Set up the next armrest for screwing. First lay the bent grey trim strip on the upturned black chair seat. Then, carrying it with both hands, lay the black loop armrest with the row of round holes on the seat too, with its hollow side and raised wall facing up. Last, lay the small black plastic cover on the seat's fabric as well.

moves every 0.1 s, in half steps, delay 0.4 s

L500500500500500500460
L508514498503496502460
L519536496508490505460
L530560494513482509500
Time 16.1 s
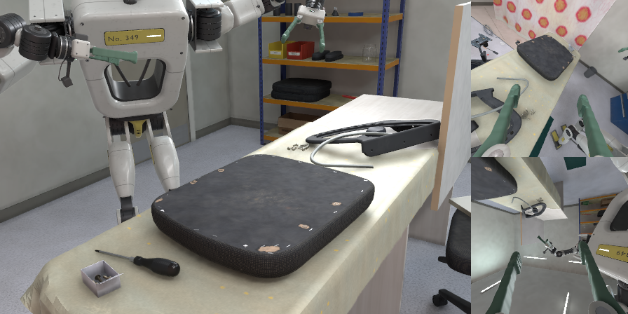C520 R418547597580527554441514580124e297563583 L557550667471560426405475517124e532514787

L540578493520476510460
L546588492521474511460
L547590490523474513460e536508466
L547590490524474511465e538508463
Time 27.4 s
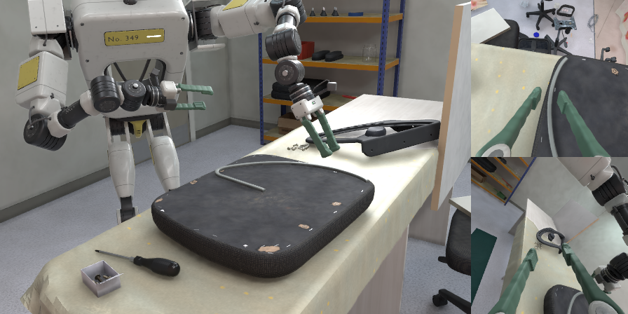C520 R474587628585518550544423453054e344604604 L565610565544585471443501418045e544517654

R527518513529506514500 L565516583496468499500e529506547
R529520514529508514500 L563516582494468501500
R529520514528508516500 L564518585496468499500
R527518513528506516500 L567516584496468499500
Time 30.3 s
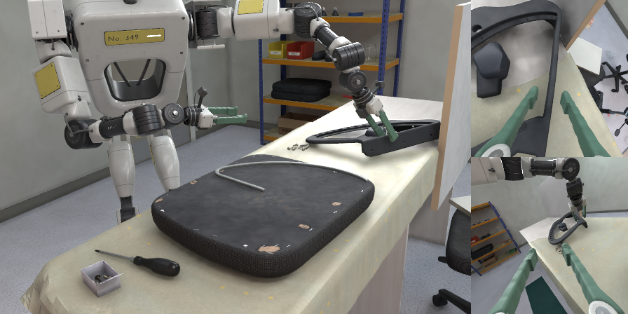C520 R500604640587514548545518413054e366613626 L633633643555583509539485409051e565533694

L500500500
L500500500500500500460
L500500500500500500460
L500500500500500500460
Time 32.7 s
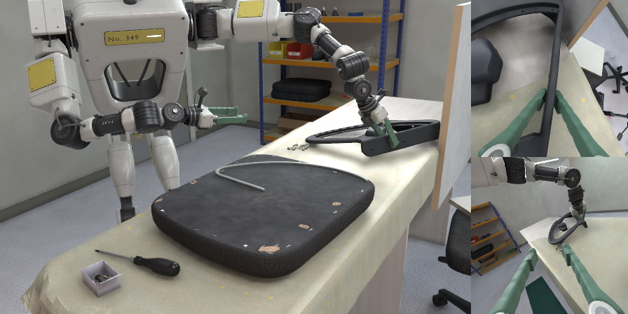C520 R500604640587514548545518413054e359606611 L636638644555583509539484409013e564535692

R538512518518502509500e535500516 L496454509480500509500
R548514522524504511500e545504530 L493444510475500510500
R550516523527506513500 L485446509476498508500
R548518522526506515500 L473450504478494507500
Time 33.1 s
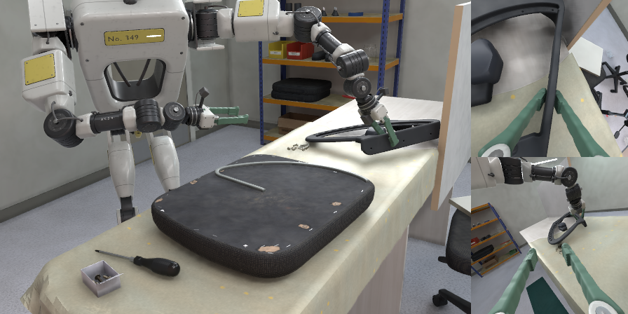C520 R503605641587514548544523413054e360601605 L636635644554584505538480410013e566533698

R541518517526506515500 L461460501482490505500
R533516515527506513500 L453468498486488503500
R526518512527506513500 L448474495487488501500
R518518509526506515500e515504517 L447474497489488502500
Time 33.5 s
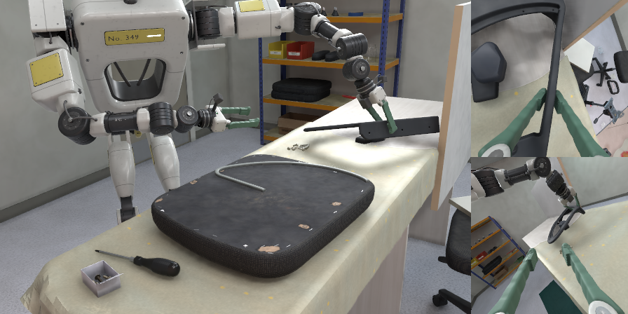C520 R514609645587513548538544419054e370602612 L633624646551586490541466415013e567530717

R508518505526506515500e507500504 L448474499489488502500
R502516504527504513500e500500500 L448474499488490500500
R498516503526504512500e495502497 L448476499488490500500
R496514502523504513500e493504500 L447476501490490501500
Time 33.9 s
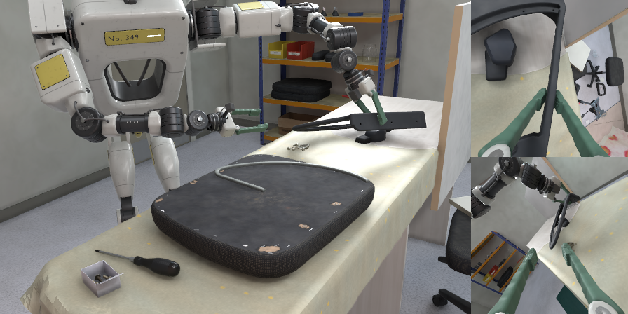C520 R520613648588512547529563429054e376603618 L622618646552584486548457424013e566530725

R494510501518504509500e493506503 L453478503492490502500
R496508499513504506500e494504501 L461482501493492500500
R497506501508502503500 L477490502497494501500
hold
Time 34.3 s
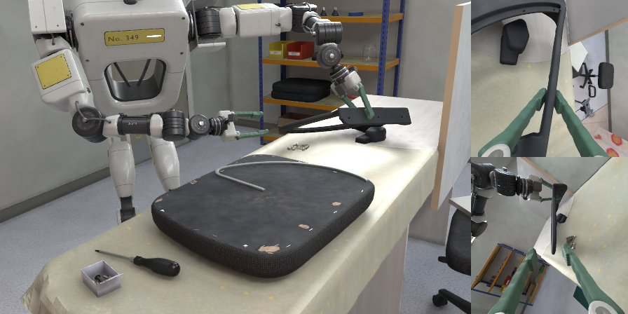C520 R520616649588511546520579442054e376603618 L611612646554582482554450432013e566531730

hold
hold
L497498501
Re499490483
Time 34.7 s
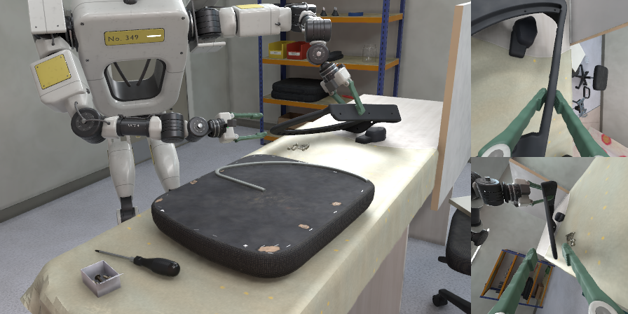C520 R520618649588511545517583447054e375604618 L605610646556581482556447436013e566531731

Re499478468
Re500472464
Re501470465
Re503470466
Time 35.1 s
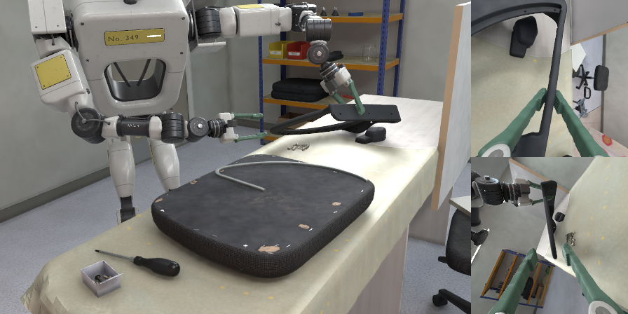C520 R520618649588511546517583447054e375603617 L605610646556581482556447436013e566531730

Re505470470
Re507468471
Re509466472
Re511466476
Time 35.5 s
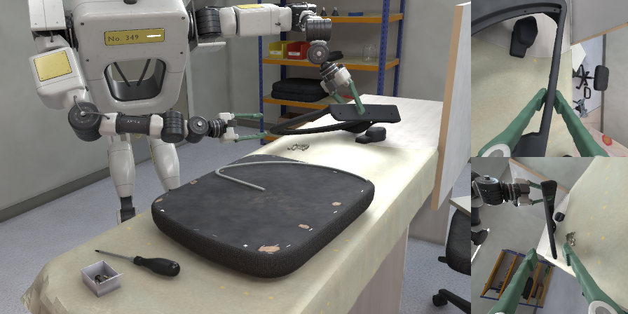C520 R520618649588511545517583447054e375596609 L605610646556581482556447436013e566531730

Re513466477
Re513464480
R502502501e516468487
R510512511499502497500e516494508
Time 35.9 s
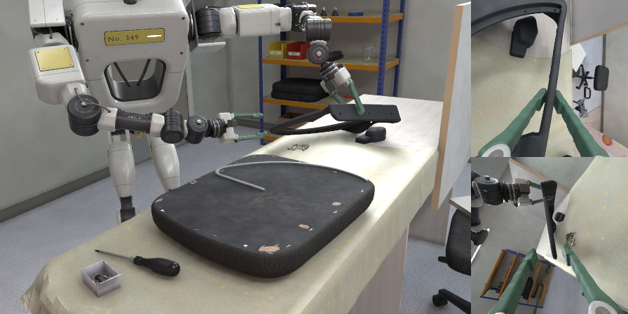C520 R520618649588511545517583447054e377589603 L605610646555581482556447436013e566531730

R518524524501504496500e518522531
R531522530501504496500e528524542
R542514527499504497500e538514544
R546508525e543506545
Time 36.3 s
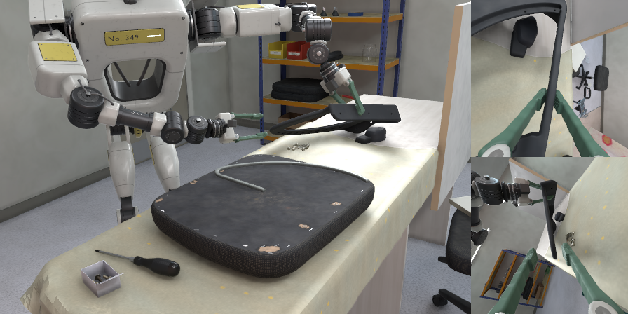C520 R520619650589510545517583446054e380584601 L605610646555581482556447436013e566531730

R545506522e542500542
R540504519e538496537
R531502515e534494529
R516500508e519494515
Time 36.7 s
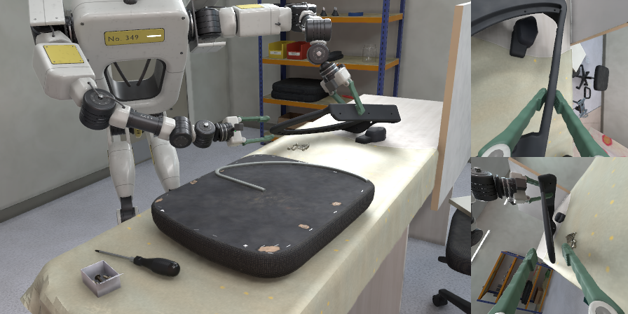C520 R529622656590508543518582446054e388587611 L605610646555581482556447436013e566531730

R505500503e507498504
hold
R500500500500500500460
R500500500500500500460
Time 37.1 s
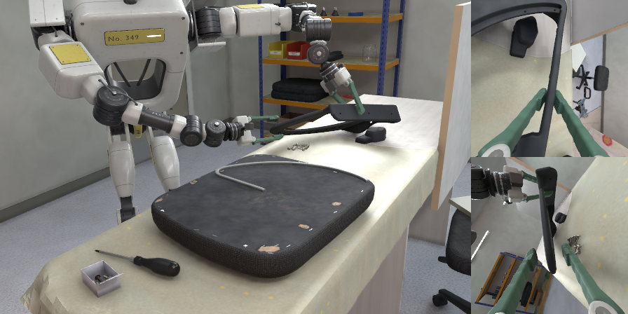C520 R536623659590508543518582446054e395586617 L605610646555581482556447436013e566531730

R499500502500500500460
hold
R498500499500500500460
R500500500500500500467
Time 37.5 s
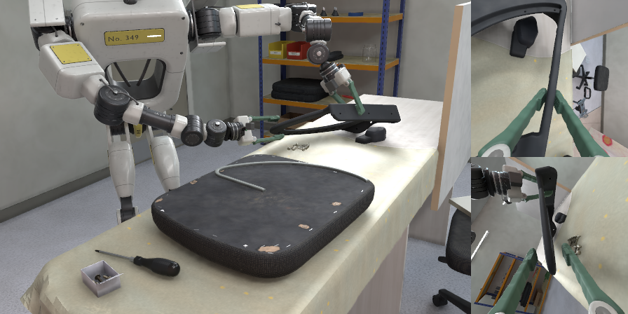C520 R536623659590508543518582446054e395586617 L605610646555581482556447436013e566531730

hold
hold
hold
hold
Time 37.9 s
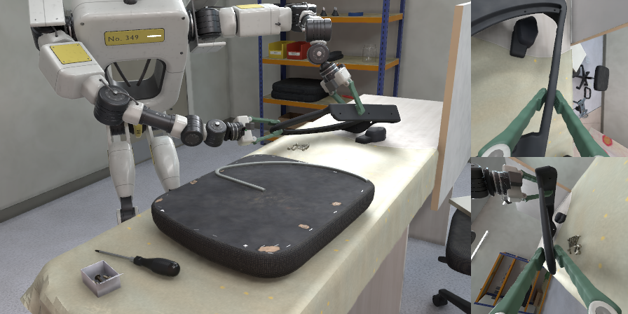C520 R536623659590508543518582446014e395586617 L605610646555581482556447436013e566531730

hold
hold
hold
hold
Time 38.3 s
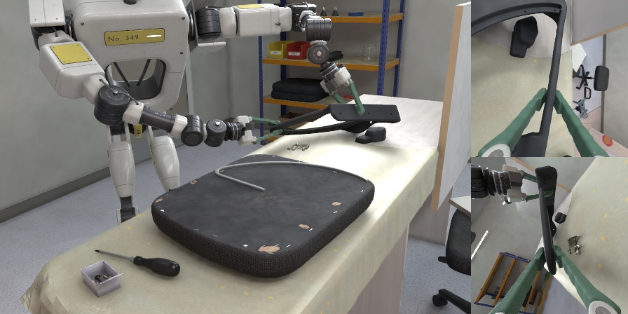C520 R536623659590508543518582446012e395586617 L605610646555581482556447436013e566531730

R489484483496502499500 L488482485494500501500
R476468468490504501500 L477464466489502502500
R465450451486504500500e464458427 L463446450484502502500
R459442442484504499500e459450423 L456434440483504501500
R455438437484504499500e454446424 L454428434483504501500
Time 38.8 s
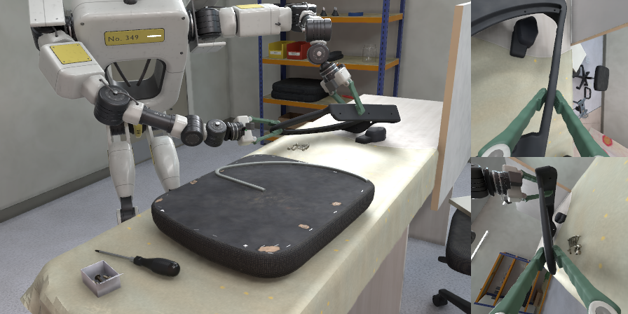C520 R536623659590509543518582446012e394586615 L605610646555581482556447436013e566531730

R455438437484504499500e453444429 L453428433483504501500
R457438438482504498500e453440436 L454428434483504501500
R455438437481506500500e452436442 L453428433480506501500
R455436437481504500500e453434448 L453428436480504501500
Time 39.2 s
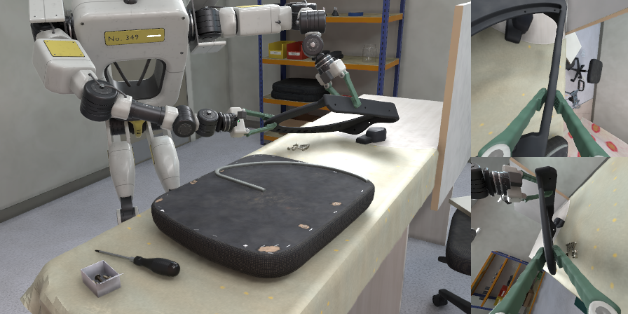C520 R528612648591515538515574435012e385574598 L597598634553579469555440442013e566528728

R455438437481504500500e451436454 L452428435480504501500
R455440437481506500500e450436460 L453430433480506501500
R454442434479506499500e449432464 L451430432480506501500
R451446432478504500500e444438468 L449436431478506500500
